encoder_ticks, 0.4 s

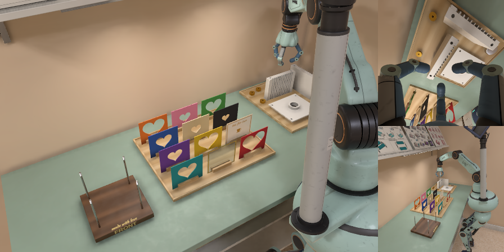R joints 28 45 62 4 65 152, 555 -295 178, 0 -1 -100, -100 2 0, 47, tips 0 -32 132, 27 16 132, -27 16 132. Torso joints 273. Base. Camera -387 691 876, 69 -36 -62, -49 -87 -4
2365,2560,2756,2092,2793,3780,47,0,-32,132,27,16,132,-27,16,132,273,0,0,2048

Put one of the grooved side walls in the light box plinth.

2366,2558,2759,2094,2791,3778,47,0,-32,132,27,16,132,-27,16,132,273,-2,-1,2048
